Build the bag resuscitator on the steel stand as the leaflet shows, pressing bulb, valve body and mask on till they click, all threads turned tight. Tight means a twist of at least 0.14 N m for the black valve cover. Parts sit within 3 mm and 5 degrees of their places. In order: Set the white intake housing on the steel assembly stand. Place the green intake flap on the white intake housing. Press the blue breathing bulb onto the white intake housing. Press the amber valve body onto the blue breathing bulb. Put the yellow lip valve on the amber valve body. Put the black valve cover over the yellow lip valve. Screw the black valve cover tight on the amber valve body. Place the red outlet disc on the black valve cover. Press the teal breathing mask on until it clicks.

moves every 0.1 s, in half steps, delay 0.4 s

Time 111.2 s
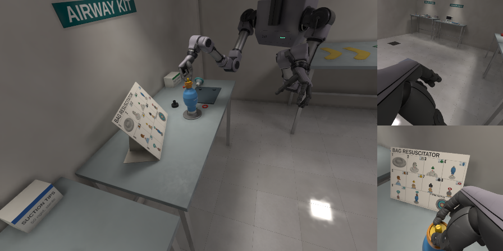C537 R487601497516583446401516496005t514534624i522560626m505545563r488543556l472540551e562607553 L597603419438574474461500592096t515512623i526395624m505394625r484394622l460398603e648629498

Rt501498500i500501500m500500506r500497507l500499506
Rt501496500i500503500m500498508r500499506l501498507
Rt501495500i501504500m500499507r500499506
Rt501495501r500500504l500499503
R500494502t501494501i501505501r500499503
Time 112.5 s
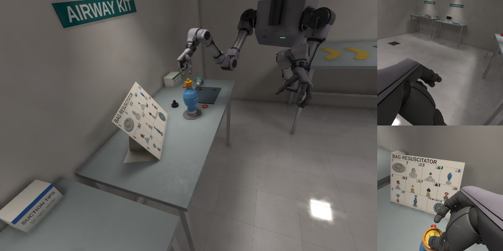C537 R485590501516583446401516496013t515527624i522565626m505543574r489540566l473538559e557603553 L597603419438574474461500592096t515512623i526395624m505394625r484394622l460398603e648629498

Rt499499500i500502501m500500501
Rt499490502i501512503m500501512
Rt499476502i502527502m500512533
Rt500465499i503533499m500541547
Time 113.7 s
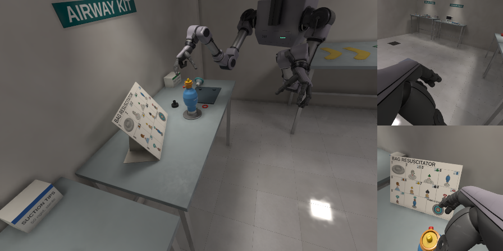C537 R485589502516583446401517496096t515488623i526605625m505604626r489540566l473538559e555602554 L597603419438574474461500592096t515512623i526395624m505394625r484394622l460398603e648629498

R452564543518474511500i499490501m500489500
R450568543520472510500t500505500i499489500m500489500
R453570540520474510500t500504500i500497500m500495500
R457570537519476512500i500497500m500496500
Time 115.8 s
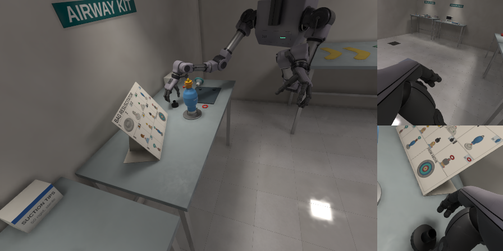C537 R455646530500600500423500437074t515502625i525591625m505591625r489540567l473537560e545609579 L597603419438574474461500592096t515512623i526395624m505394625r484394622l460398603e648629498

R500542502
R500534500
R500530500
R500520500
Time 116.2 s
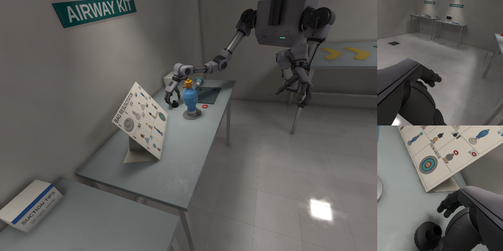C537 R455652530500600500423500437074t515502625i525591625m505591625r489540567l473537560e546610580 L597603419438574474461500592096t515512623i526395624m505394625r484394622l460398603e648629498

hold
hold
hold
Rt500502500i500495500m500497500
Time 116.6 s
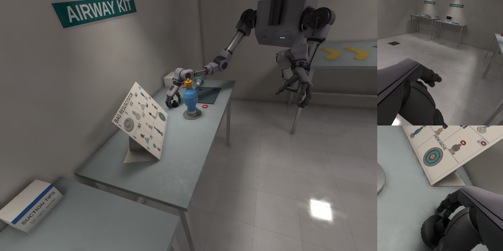C537 R455660530500600500423500437074t515502625i525591625m505591625r489540567l473537560e546611579 L597603419438574474461500592096t515512623i526395624m505394625r484394622l460398603e648629498

Rt500504500i499494500m500495500
Ri499494500
Rt500504500i499494500m500495500
Rt500503500i499494500m500495500
Rt500503500i499495500m500495500
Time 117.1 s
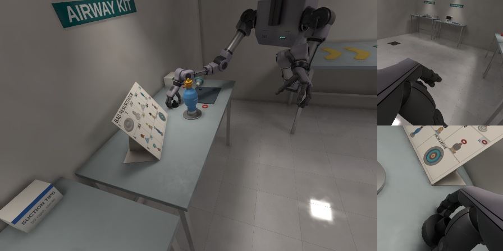C537 R455660530500600500423500437072t515503625i524589625m505590625r489540567l473537560e546611579 L597603419438574474461500592096t515512623i526395624m505394625r484394622l460398603e648629498

Rt500504500i500495500m500495500
Ri500495500m500495500
Rt500504500i500495500m500495500
Rt500504500i500495500m500495500
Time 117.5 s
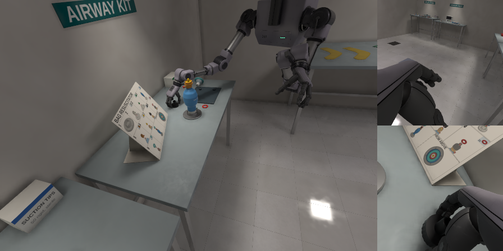C537 R455660530500600500423500437060t515507625i524581625m505584625r489540567l473537560e546611579 L597603419438574474461500592096t515512623i526395624m505394625r484394622l460398603e648629498

Rt500499500i500499500m500495500
Rt500499500i500501500m500495500
Rt500501500i500499500m500499500
Rt500512499i500495500m500497499r500500498l500500499
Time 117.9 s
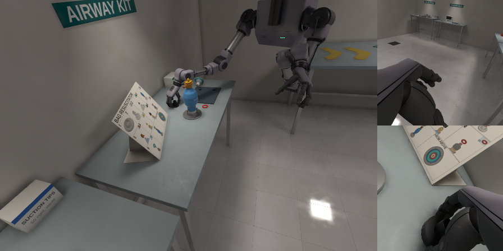C537 R455660530500600500423500437051t515511625i523576625m505577625r489540567l473537560e546611579 L597603419438574474461500592096t515512623i526395624m505394625r484394622l460398603e648629498

Rt501522497i499490498m500493497r500500497l500500497
Rt502528495i499487497m500488496
R500494500r500500497
R500482500t502527495i499485497m500486496r500500497l500500498
R502462498500498500500l500500498
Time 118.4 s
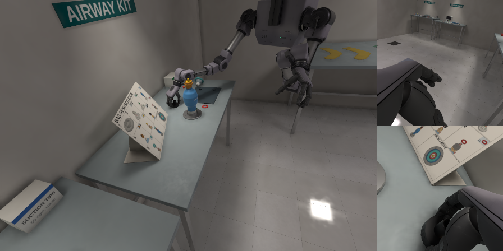C537 R455660530500600500423500437048t515512625i523575625m505575625r489540566l473537560e546611579 L597603419438574474461500592096t515512623i526395624m505394625r484394622l460398603e648629498

R503440495500496500500r500500497l500500498
R510420490500488500500l500500498
R518406480500478500500t503528494i499486497r500501497l500500498
R525396474500470500500
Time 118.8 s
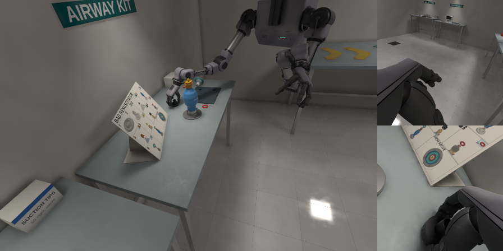C537 R455657530500600500423500437046t515513624i523574625m505574625r489540562l473537556e546611580 L597603419438574474461500592096t515512623i526395624m505394625r484394622l460398603e648629498

R527394472500468500500r500501498l500501498
R527392472500468498500
R529394472502468498500r500501498
R527396472502468498500
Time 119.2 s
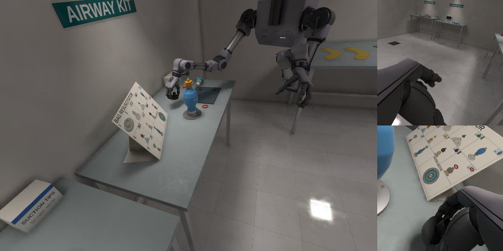C537 R458640527499600499430499428046t514513624i523574625m505574625r488541559l473537554e545610580 L597603419438574474461500592096t515512623i526395624m505394625r484394622l460398603e648629498

R527396472500468498500r500501499l500501499
R530398469500466500500
R536400464500466500500
R543422450500466498500
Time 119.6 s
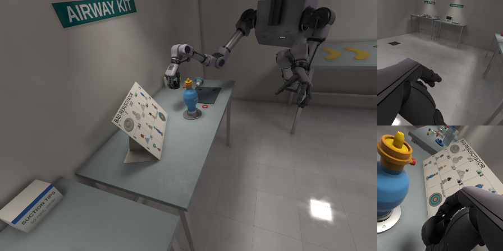C537 R465614521500600500452500413046t515513624i523574625m505574625r488542556l473538552e539601574 L597603419438574474461500592096t515512623i526395624m505394625r484394622l460398603e648629498

R558456433500464498500
R570486421500464498500
R575506415500466500500
R555510438500476500500
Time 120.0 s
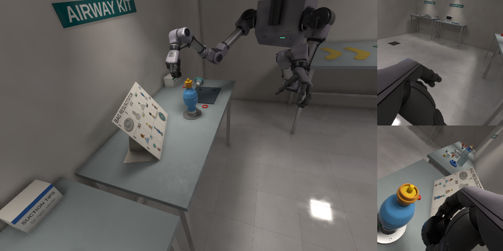C537 R471596514499600500471500404046t515513624i523574625m505574625r488542556l472539551e536593568 L597603419438574474461500592096t515512623i526395624m505394625r484394622l460398603e648629498

R527506470
hold
hold
hold
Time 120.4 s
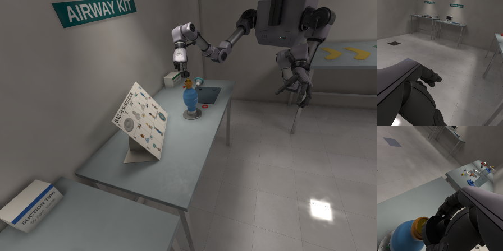C537 R485593498500600500497500400046t515513624i523574625m505574625r488542556l472539551e541589556 L597603419439574474461500592096t515512623i526395624m505394625r484394622l460398603e648629498

hold
hold
Lt500503499i501495498m500498499
Lt500512495i501491495m500490495r499495497l500498499
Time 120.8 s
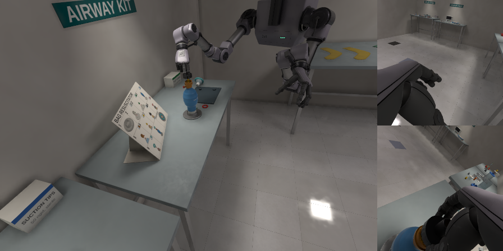C537 R487594496500600500499500400046t515513624i523574625m505574625r488542556l472539551e543588554 L597603419438574474461500592096t515512623i526395624m505394625r484394622l460398603e648629498

Lt500519490i503478485m500482489r499490494l499493496
Lt500522485i503478483m500482486r498481487l497486489
Li502482484m500483486r498481486l496480482
Ll496484485
Lm500493494r499493494
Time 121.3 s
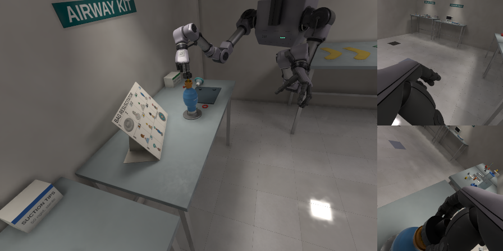C537 R487594496500600500499500400046t515513624i523574625m505574625r488542556l472539551e543588554 L597603419438574474461500592096t515519621i526390622m505388623r484391620l460397603e648629498

Lr499495495l499496495
R500500500500496500500 L494502501500502502500t500499501i500503503m500502502r500503502l500502502
R500500500500484500500t504528495r500501500l500501499 L461508510499514506500t500495503i499507506m500507506r501505505l501504504
R500498500500470500500 L426516519500528512500i499508506m500510509r501505504l501504505
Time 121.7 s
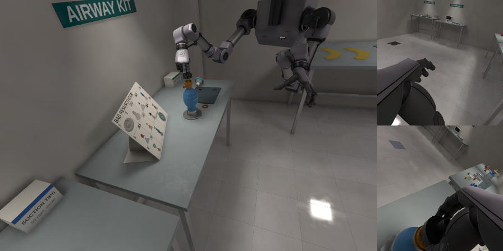C537 R487594496500600500498500400046t515513624i523574625m505574625r488542556l472539551e543589554 L597603419438574474461500592096t515537607i529368605m505369607r482371606l456378586e648629498

R498498500500462500500 L407518523499534516500t500495503i499506505m500505504r501505504l501502503
R500500500500460500500 L405518523500536518500t500496505i499505504m500505504r501505504l501502503
R502500500500462500500 L407518523500536518500t500496505i500504503l501504504
R502500500500462500500 L406518521500536518500t500491506i500505502m500504502
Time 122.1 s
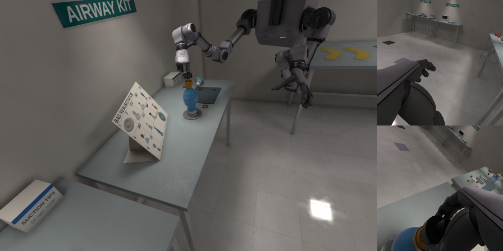C537 R487594496500600500510500401046t516513624i523574625m505574625r488543556l472540551e541586554 L589604421433572480470498595096t515534609i528373610m505373611r482373608l456380588e646629501

R500500500500460500500 L404520522500536518500t500501500i500501501m500501501l500501501
R500500500500460500500 L405518523500534518500t500497502i500500501m500501500
R500498500500460500500 L405520525502534518500t500488506i500505503m500504501
R500498500500464500500 L408520527502536518500t500502499i500500501m500499500l500501501
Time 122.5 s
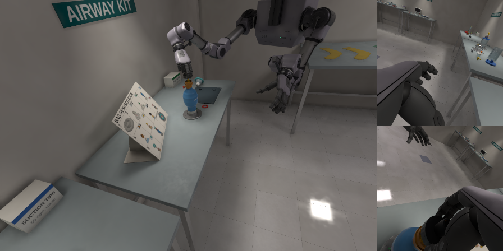C537 R487594496500600500535500406046t516513624i523574625m505573625r488543556l472540550e538581554 L571607426423563497493497600096t515529615i528378613m505378615r482378612l457383592e643629505

R502498500500472500500t501528494 L409520533504536518500t500505498i500499500
R502500500500482500500 L413520536503534516500m500497500
L415522544505536515500i500499499
L418522549507536515500
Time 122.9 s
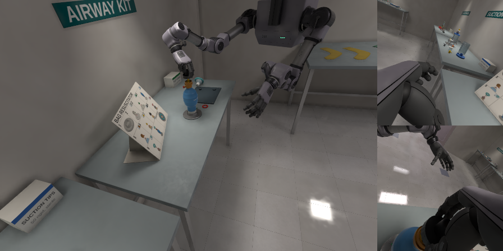C537 R487594496500600500563500423046t516513624i523574625m505573625r488543556l472540550e534568552 L548612433417552521523497597096t515520620i527382616m505381616r482378612l457383592e637627504

L421520555509536516500
L426522560509534514500
L431524563511534512500
L430524567511536512500
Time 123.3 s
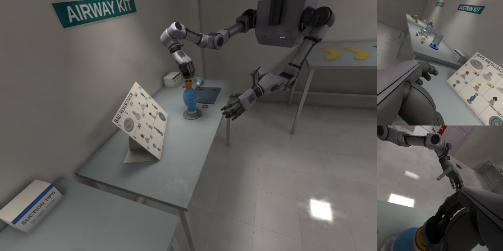C537 R487594496500600500569500428046t515513624i523574625m505574625r488543556l472540550e534565551 L532615442420543541545497589096t515525618i528379615m505378616r482378612l457384593e633624502

L430522569511536514500
L430522569511534514500
L430522569511532512500
L433522571508530511500
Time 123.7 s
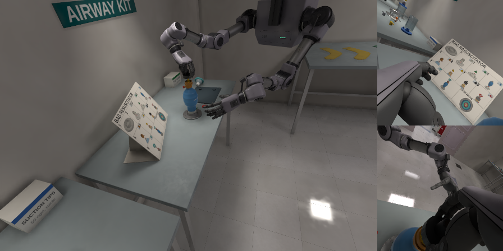C537 R487594496500600500569500428046t515513624i523574625m505574625r488543556l472540550e534565551 L517620456429531564566497575096t515525617i528379614m505378616r482378612l457384593e627620500

L443518569506522507500
L454516564503512504500
L462514563
L465512560
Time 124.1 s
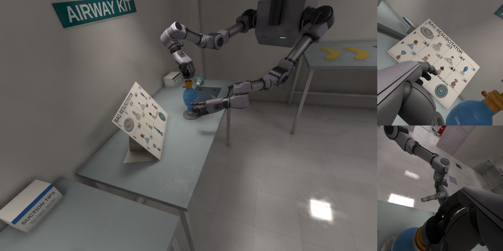C537 R487594496500600500569500428046t515513624i523574625m505574625r488543556l472540550e534565551 L502624471445519581583499556096t515526617i528379614m505378616r482378612l457384593e617611494

L467510558
L468510553
L481506535
hold
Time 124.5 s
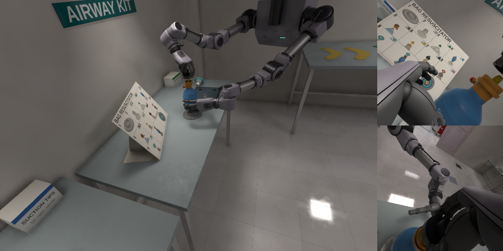C537 R487594496500600500569500428046t515513624i523574625m505574625r488543556l472540550e534565551 L493627486451515586587500549096t515526617i528379614m505378616r482378612l457384593e608601493

L500502500
hold
hold
hold
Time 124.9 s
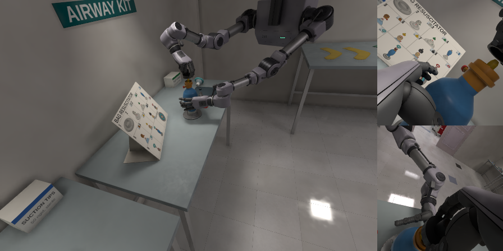C537 R487593496500600500569500428046t515513624i523574625m505574625r488543556l472540550e534565551 L487629495451516586587500549096t515526617i528379614m505378616r482378612l457384593e603597497

hold
Lt500498500i500504503m500505503r500503503l501503503
Lt500497501i499505504m500506504r501505504l501505504
Lt500496501i499505504m500506504r501505504l501505504
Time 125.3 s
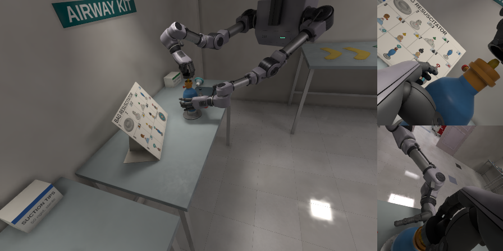C537 R487594496500600500569500428046t515513624i523574625m505574625r488543556l472540550e534565551 L487629495451516586587500549096t515527617i528379614m505378616r482378612l457384593e603597497

Li499506504m500505504r501506504l501505503
Li499507504m500505503r501506504l501505503
Li499507504m500506503r501506503l501504503
Lt500498500i499506504m500506503r501506503l501504503
Lt500496502i499506503m500505503r501506503l501504503
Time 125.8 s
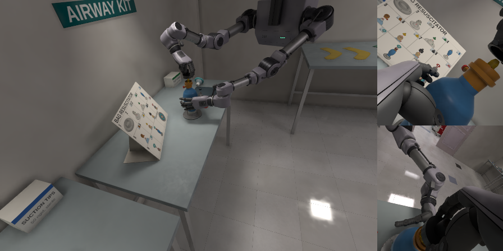C537 R487594496500600500569500428046t515513624i523574625m505574625r488543556l472540550e534565551 L488629495451516586587500549096t515524617i527384618m505384620r483383616l458389597e603597497

Lt500495502i499506502m500505502l501504503
Li499506502m500505501r500505501l501503503
Lt500494503i500505500m500505500r500505500
Li500498499m500505500r500505500l501504502
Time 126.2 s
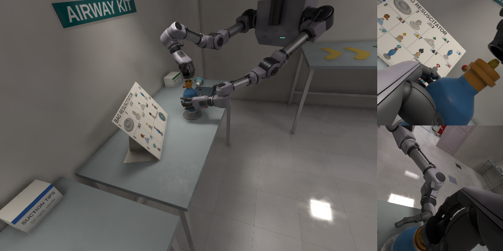C537 R487594496500600500569500428046t515513624i523574625m505574625r488543556l472540550e534565551 L488629495451516586587500549096t515522618i526391623m505391624r484391620l460395601e603597497

Lm500505500r500505500l501504502
Lt500496502m500506500r500505500l501505502
Lt499496502i500498500m500506500r500505500l501505502
Lm500506500r500505500l501505502
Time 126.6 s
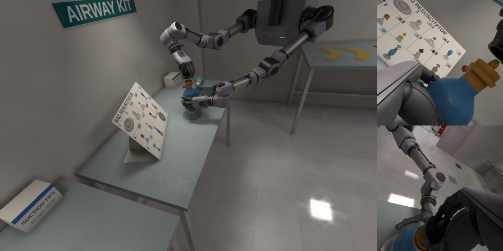C537 R487594496500600500569500428046t515513624i523574625m505574625r488543556l472540550e534565551 L487629495451516586587500549096t516515621i525401626m505397625r484398622l461401605e603597497

Lt500496501m500501500r500505500l501505501
Lt500501499i500501500r500502500
Lt500485503i499510502m500505500r500502500l499495498
Lt501466504i499519504m500511500r500505500
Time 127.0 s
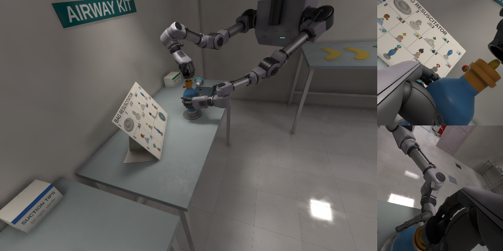C537 R487594496500600500569500428046t515513624i523574625m505574625r488543556l472540550e534565551 L487629495451516586587500549096t515511623i526396625m505403625r485403622l463409608e603597497

Lt502452501i498525504m500515500r500507501
Lm500516500r501509501
Lt501454499i498525500m500520498l500499500
Lm500520498r501508500
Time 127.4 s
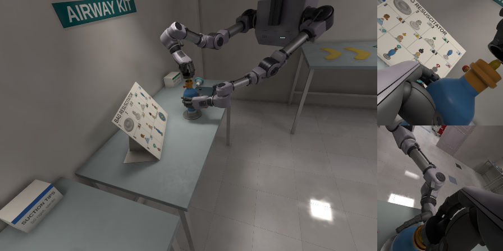C537 R487594496500600500569500428046t515513624i523574625m505574625r488543556l472540550e534565551 L487629495451516586587500549090t515507624i525402626m505403625r485405622l464413610e603597497

Li498524500
Lt502453499i499522501l500501500
hold
R500506500
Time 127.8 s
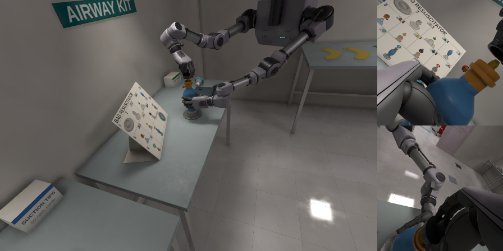C537 R487594496500600500569500428046t515513624i523574625m505574625r488543556l472540550e534565551 L487629495451516586587500549087t515505625i525404627m505404625r485405622l463409608e603597497

R500518500
R500526500
R500526498
R500522498
R500524500 Lt502454499i499522501r501509501
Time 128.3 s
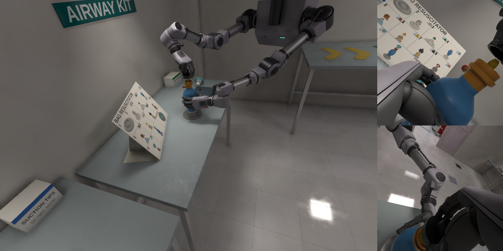C537 R487594496500600500569500428046t515513624i523574625m505574625r488543556l472540550e534566551 L487629495451516586587500549086t515505625i525404626m505403625r485405622l463410608e603597497

R500518502
R500508500
hold
hold
